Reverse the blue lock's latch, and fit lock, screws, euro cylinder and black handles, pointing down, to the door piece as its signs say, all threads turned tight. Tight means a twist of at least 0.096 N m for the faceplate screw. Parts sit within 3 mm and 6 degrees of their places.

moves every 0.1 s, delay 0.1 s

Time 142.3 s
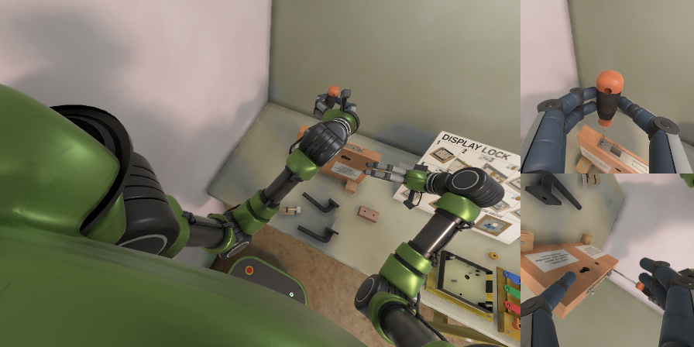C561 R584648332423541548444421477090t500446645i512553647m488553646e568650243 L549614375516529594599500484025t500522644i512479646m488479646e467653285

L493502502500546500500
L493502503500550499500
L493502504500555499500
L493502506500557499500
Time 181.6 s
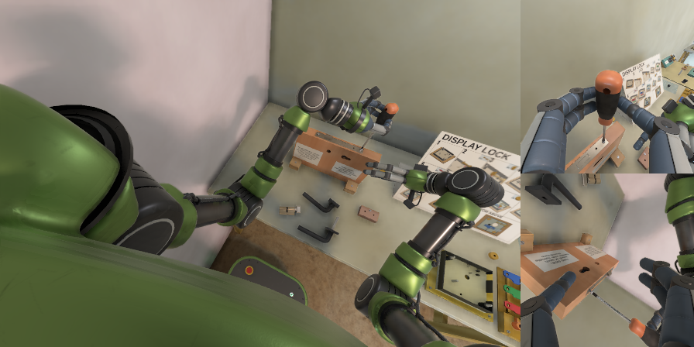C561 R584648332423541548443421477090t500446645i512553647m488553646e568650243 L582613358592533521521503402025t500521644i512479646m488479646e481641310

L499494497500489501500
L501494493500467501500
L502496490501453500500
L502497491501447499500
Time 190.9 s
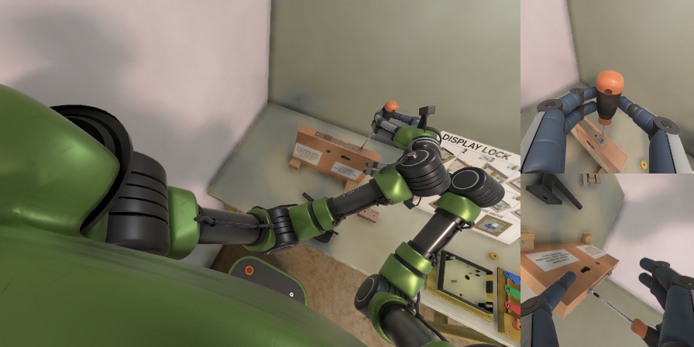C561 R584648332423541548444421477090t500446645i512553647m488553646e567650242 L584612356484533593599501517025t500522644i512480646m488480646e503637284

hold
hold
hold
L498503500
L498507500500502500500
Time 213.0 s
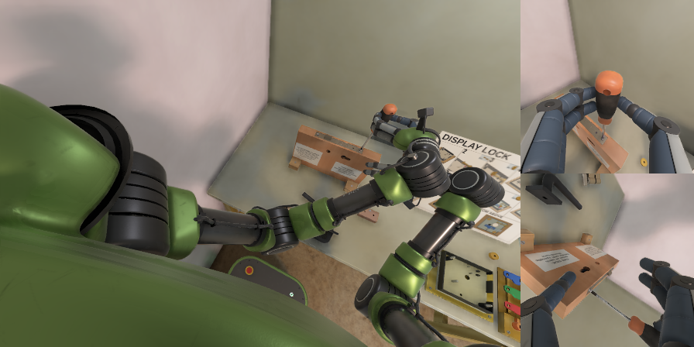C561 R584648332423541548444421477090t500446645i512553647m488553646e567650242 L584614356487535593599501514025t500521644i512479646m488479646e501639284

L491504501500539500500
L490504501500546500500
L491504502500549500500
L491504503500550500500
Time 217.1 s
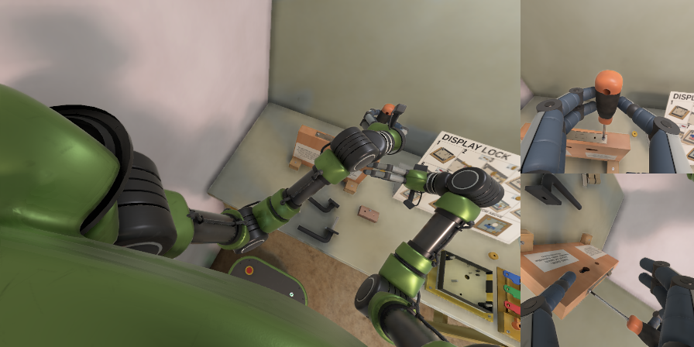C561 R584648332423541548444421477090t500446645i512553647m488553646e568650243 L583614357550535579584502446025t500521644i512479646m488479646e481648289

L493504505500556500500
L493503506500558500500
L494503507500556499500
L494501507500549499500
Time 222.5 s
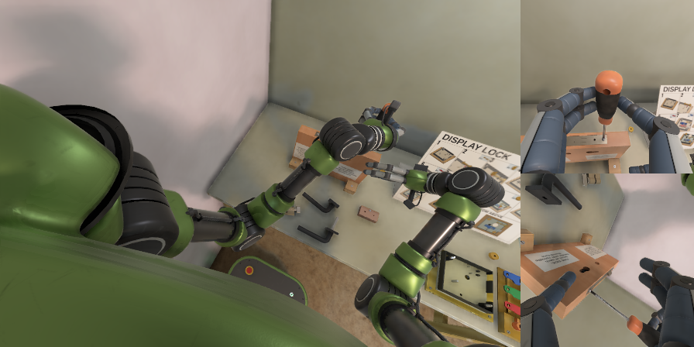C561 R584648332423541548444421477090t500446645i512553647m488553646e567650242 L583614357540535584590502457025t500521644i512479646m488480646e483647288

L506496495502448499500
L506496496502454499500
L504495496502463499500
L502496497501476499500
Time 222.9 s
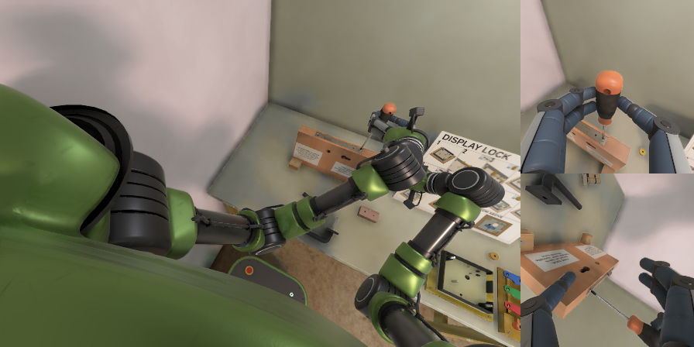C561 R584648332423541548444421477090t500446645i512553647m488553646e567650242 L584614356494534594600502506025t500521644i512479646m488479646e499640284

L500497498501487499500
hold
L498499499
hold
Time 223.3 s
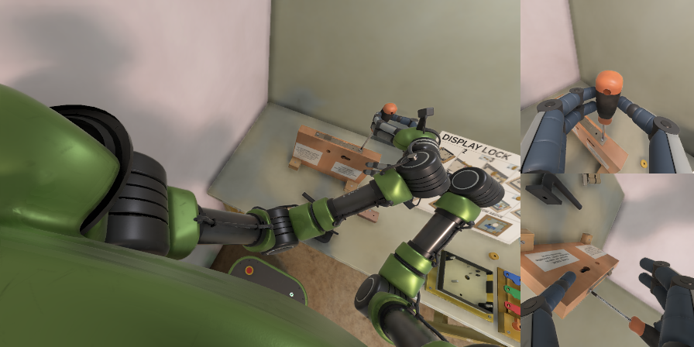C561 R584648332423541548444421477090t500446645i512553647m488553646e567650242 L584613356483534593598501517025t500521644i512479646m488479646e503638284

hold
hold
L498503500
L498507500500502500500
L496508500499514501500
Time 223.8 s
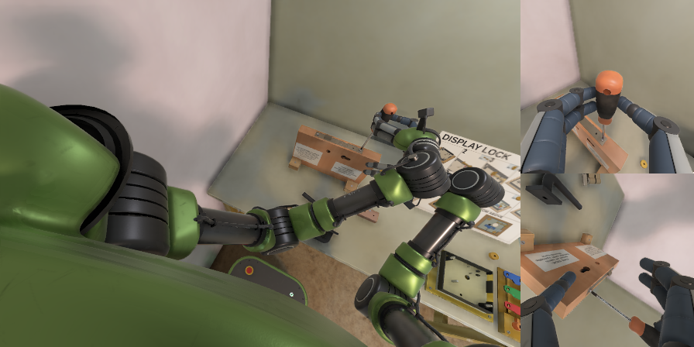C561 R584648332423541548444421477090t500446645i512553647m488553646e567650242 L584614356484534593599501517025t500521644i512479646m488479646e502638284

L494505500499527501500
L491504500499539500500
L490504501500546500500
L490504502500549500500
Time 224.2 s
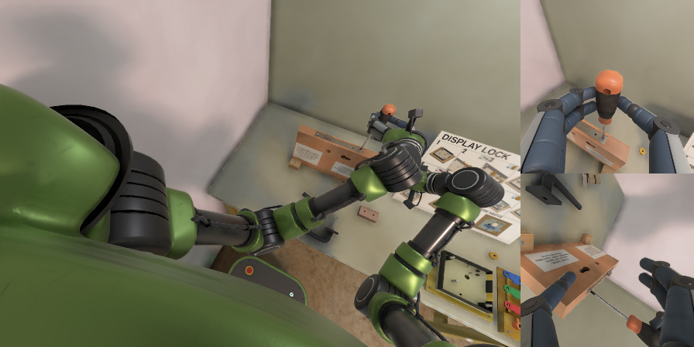C561 R584648332423541548444421477090t500446645i512553647m488553646e567650243 L583615357516534593598502483025t500521644i512479646m488480646e490645286

L491504503500550500500
L492504503500550500500
L493504504500552500500
L493504505500556500500
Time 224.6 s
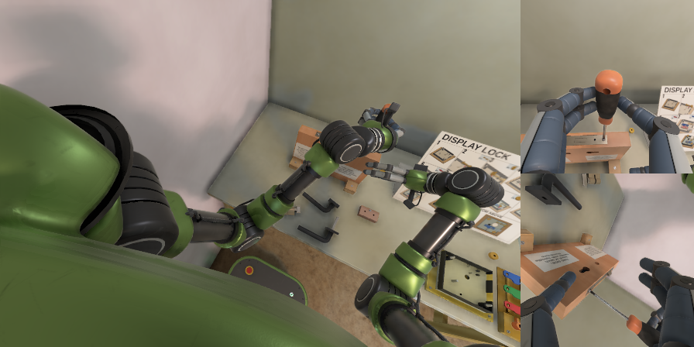C561 R584648332423541548444421477090t500446645i512553647m488553646e568650243 L583615357561534572576502435025t500521644i512479646m488480646e479649291

L493503506500558500500
L494503507499556499500
L494502507499549499500
L495497505499534499500
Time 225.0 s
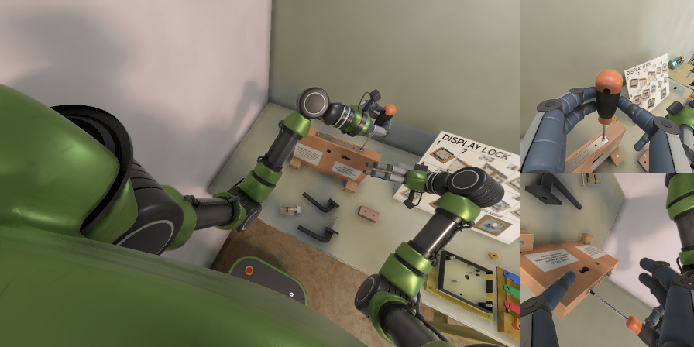C561 R584648332423541548443421477090t500446645i512553647m488553646e568650243 L582615358591534526527502404025t500521644i512479646m488480646e480643306

L497494501500515500500
L499494496500489500500
L501495492500467501500
L501496490500453500500
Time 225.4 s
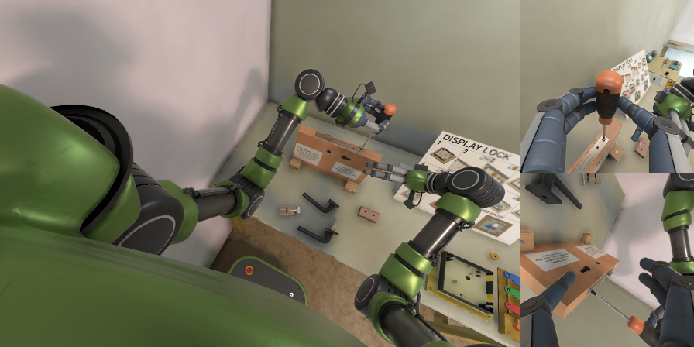C561 R584648332423541548444421477090t500446645i512553647m488553646e567650241 L582614357590535525526501404025t500521644i512479646m488480646e480643306

L501497490501447500500
L502497492501446499500
L503497493501447498500
L504497494501448498500
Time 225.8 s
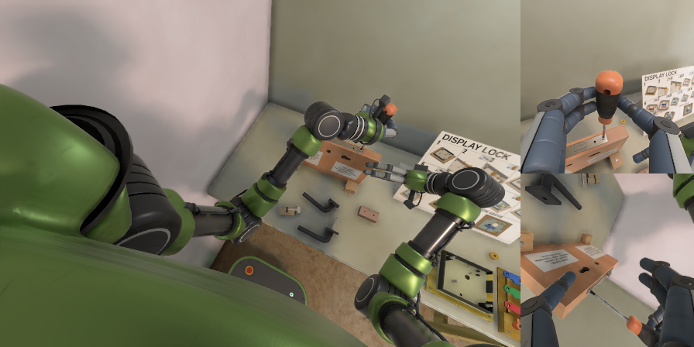C561 R584648332423541548444421477090t500446645i512553647m488553646e567650243 L582614357562536570575502433025t500521644i512479646m488480646e480648292

L505496494502449498500
L505496494502448499500
L506496495502448499500
L506496496502454499500
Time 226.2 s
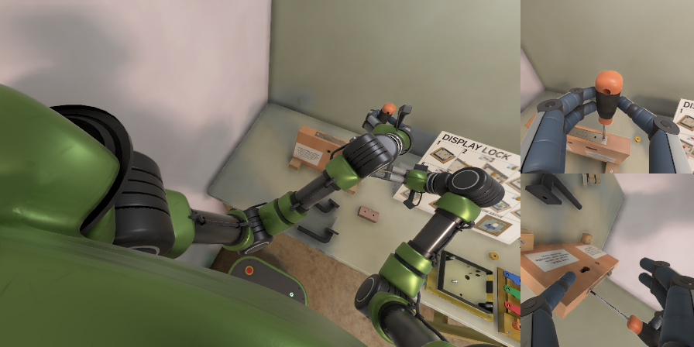C561 R584648332423541548444421477090t500446645i512553647m488553646e567650242 L583614357515535592599502483025t500521644i512479646m488480646e491645285

L505496496501463499500
L502496497501476499500
hold
hold
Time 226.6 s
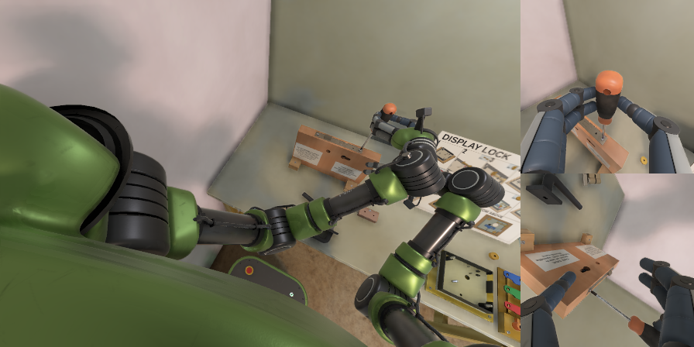C561 R584648332423541548444421477090t500446645i512553647m488553646e566650242 L584613356485534593599501516025t500521644i512479646m488480646e502638284

hold
L498499499500499500500
hold
hold
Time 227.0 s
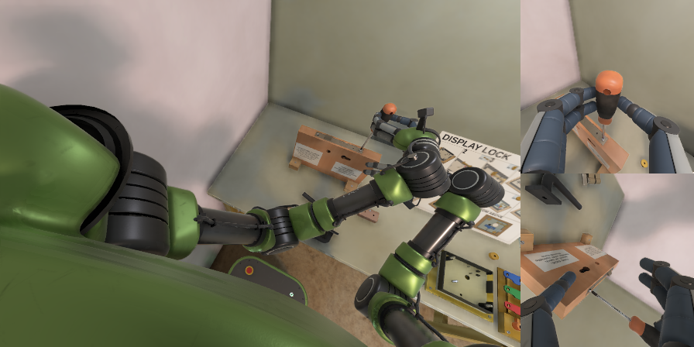C561 R584648332423541548444421477090t500446645i512553647m488553646e567650242 L584613356483534593598501517025t500521644i512479646m488479646e503638284

L499499500
hold
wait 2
L499500499501500500500
L499503499
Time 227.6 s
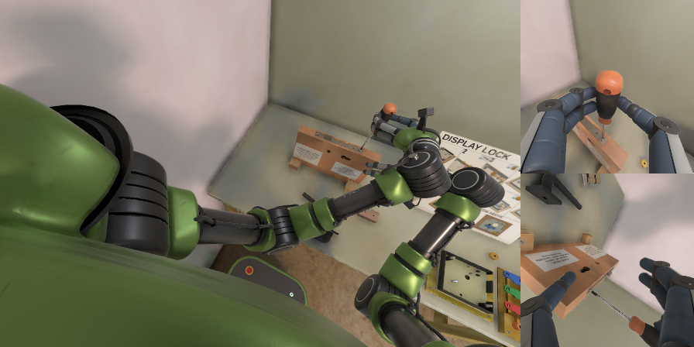C561 R584648332423541548444421477090t500446645i512553647m488553646e567650242 L584613356483534593598501518025t500521644i512479646m488479646e503637284

L498507499501503500500
L495508500500518500500
L492506500500534500500
L490505501499545500500
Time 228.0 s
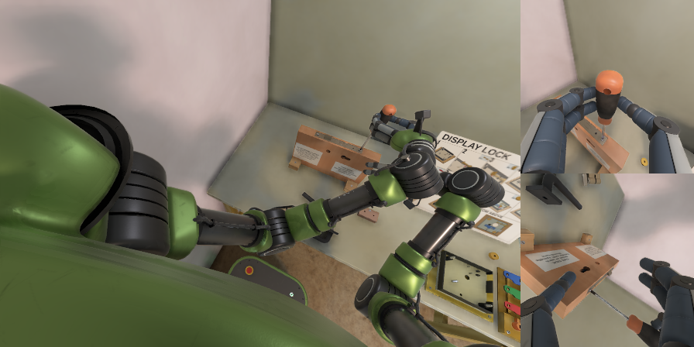C561 R584648332423541548444421477090t500446645i512553647m488553646e567650243 L584615356497533594600502503025t500521644i512479646m488479646e497641284

L489505501499549500500
L491505502500550499500
L492505503500550499500
L493505504500550500500
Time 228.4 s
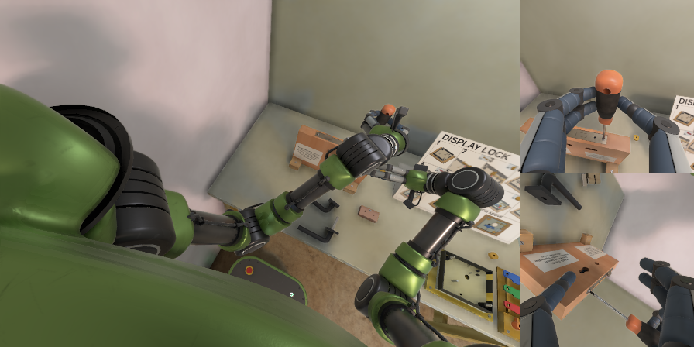C561 R584648333423541548444421477090t500446645i512553647m488553646e568650243 L583615357545533583588501452025t500521644i512479646m488480646e482648288

L493505504500553500500
L494504504500551500500
L495503503500538499500t500471486i500524491m500524491
L496503502
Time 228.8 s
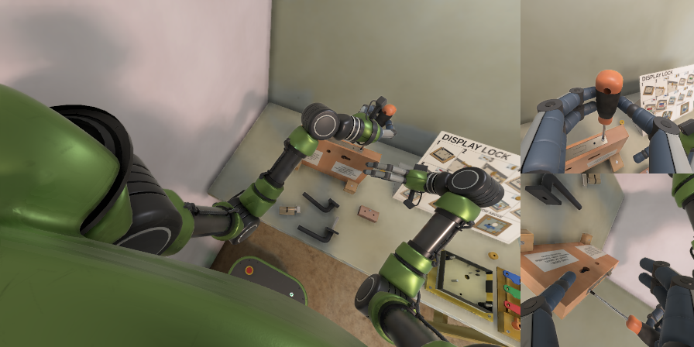C561 R584648332423541548444421477090t500446645i512553647m488553646e568650243 L582615358580533550553502415025t500521644i512479646m488480646e478647297

hold
hold
hold
hold
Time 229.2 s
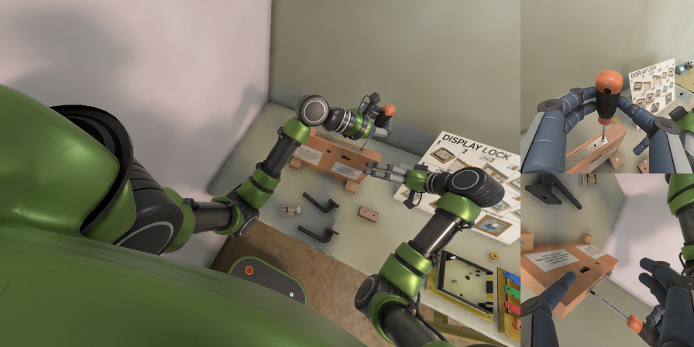C561 R584648332423541548444421477090t500446645i512553647m488553646e567650243 L582615357584532544546501411025t500521644i512479646m488479646e477647299

L499504501499507501500
L499504502499513501500
L498503502499513501500
hold
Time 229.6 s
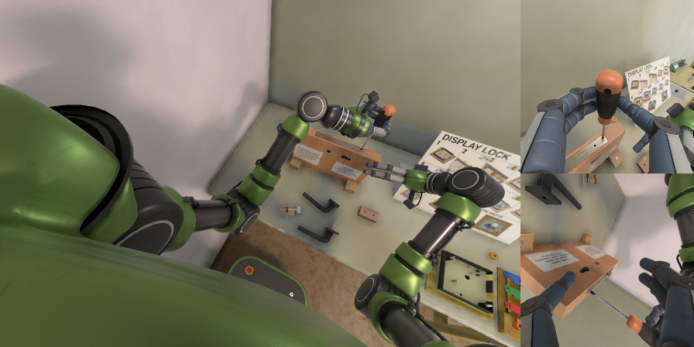C561 R584648332423541548444421477090t500446645i512553647m488553646e567650243 L582615358587533536538501408025t500521644i512479646m488479646e478646302

hold
hold
hold
hold
L500504500500508501500
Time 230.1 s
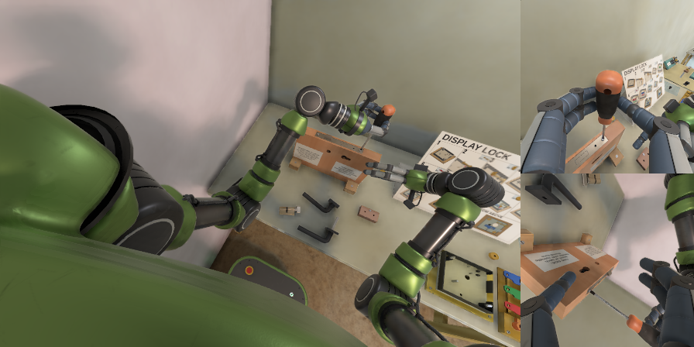C561 R584648332423541548444421477090t500446645i512553647m488553646e567650243 L581615358588533534535501406025t500521644i512479646m488479646e478645303

L499504501500514501500
L499503502500514500500
hold
hold
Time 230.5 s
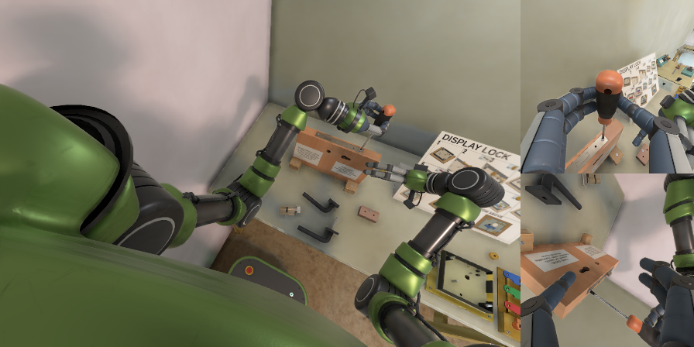C561 R584648332423541548444421477090t500446645i512553647m488553646e567650242 L581615358591532525525501403025t500521644i512479646m488480646e479643306

hold
hold
L500500498500495501500
L500495497499489501500
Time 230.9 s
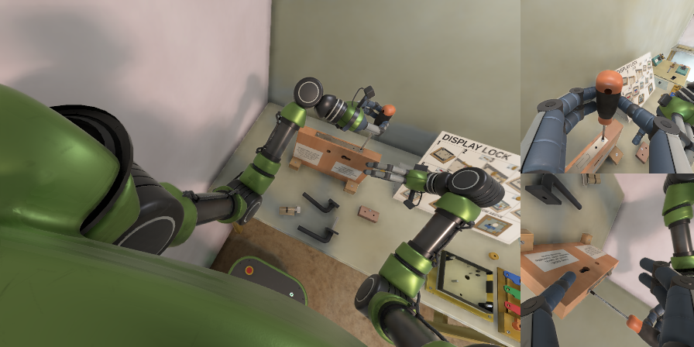C561 R584648332423541548444421477090t500446645i512553647m488553646e567650242 L581615358592532524525501403025t500522644i512479646m488480646e479643306

L497484498498489501500
L490475501495492502500
L473479511490494506500
L455496520483493512500
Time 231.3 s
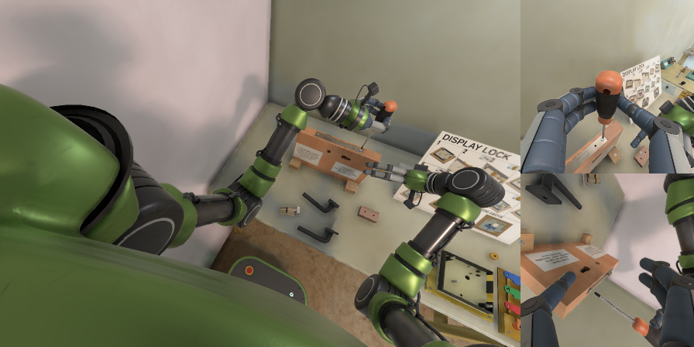C561 R584648332423541548444421477090t500446645i512553647m488553646e567650242 L579610359587537532535497406025t500521644i512479646m488479646e479643306

L441514528480490518500
L435527531478487522500
L433536532478484524500
L434540531479482525500
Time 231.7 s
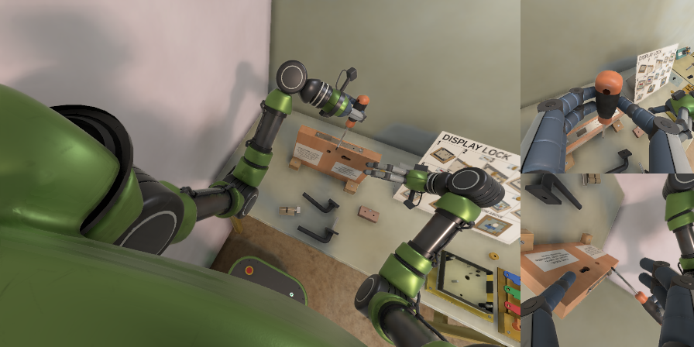C561 R584648332423541548444421477090t500446645i512553647m488553646e567650242 L560617368573561531548486414025t500521644i512479646m488479646e476642311

L435543531479479525500
L436544531479477525500
L437546531479475524500
L438548531480474524500
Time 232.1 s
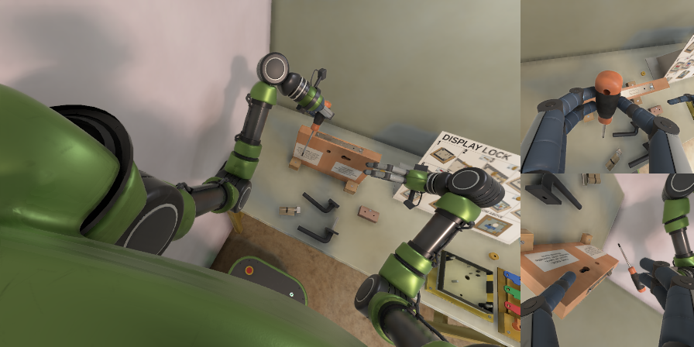C561 R584648332423541548444421477090t500446645i512553647m488553646e567650242 L539632379546584528571484431025t500521644i512479646m488479646e471641315

L441551530481474523500
L443554530482474523500
L446557530483476524500
L448559530484478525500
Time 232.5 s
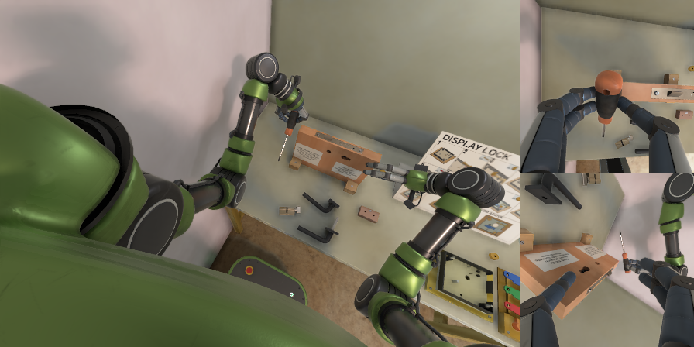C561 R584648332423541548444421477090t500446645i512553647m488553646e567650242 L520649389516597518590493457025t500521644i512479646m488479646e468641318

L450562529484483526500
L452564527483487526500
L454566525482493526500
L458567522481498524500
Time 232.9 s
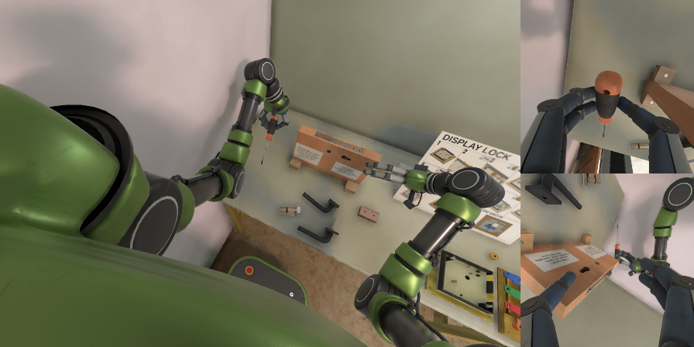C561 R584648332423541548443421477090t500446645i512553647m488553646e567650242 L504670398486599499595514472025t500521644i512479646m488479646e469636325

L467564516483501519500
L478558510486502513500i500525490m500525490
L488551504
L494544500496501503500
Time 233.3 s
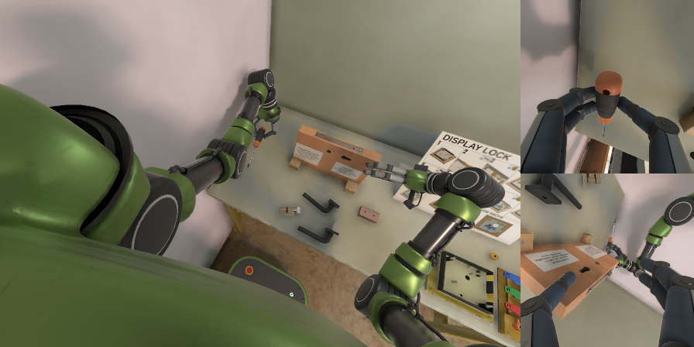C561 R584648332423541548443421477090t500446645i512553647m488553646e567650242 L495690402468593483591525467025t500521644i512479646m488479646e471626335

L497535498
L499525498
L500514498
hold
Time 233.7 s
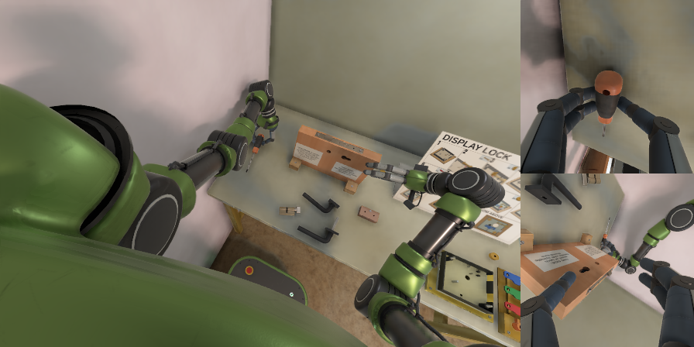C561 R584648332423541548443421477090t500446645i512553647m488553646e567650242 L495700402467593482591526467025t500521644i512479646m488479646e471624338

L500501499
hold
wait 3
Rt500509500i500492500m500491500 Lt500485495i500513496m500513496
Rt500512500i500488500m500487500 Lt500501500i500501500m500501500
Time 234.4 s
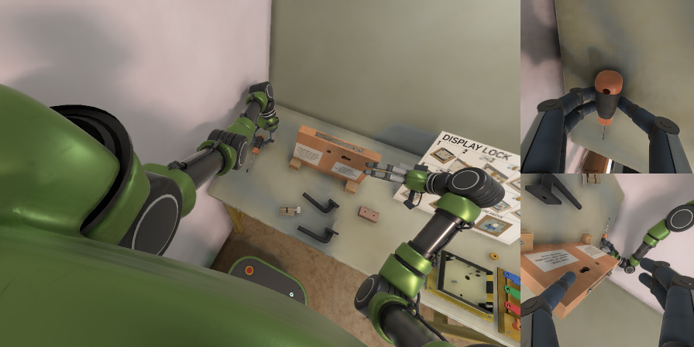C561 R584648332423541548444421477089t500446645i512553647m488553646e567650242 L495700403467593482591526467025t500521644i512479646m488479646e471624338

Rt500512500i500488500m500487500 Lt500501500i500499500m500499500
Rt500512500i500488500m500488500 Lt500502500i500498500m500498500
Rt500512500i500488500m500488500 Lt500503500i500497500m500497500
Rt500512500i500488500m500488500 Lt500508501i500491500m500490500
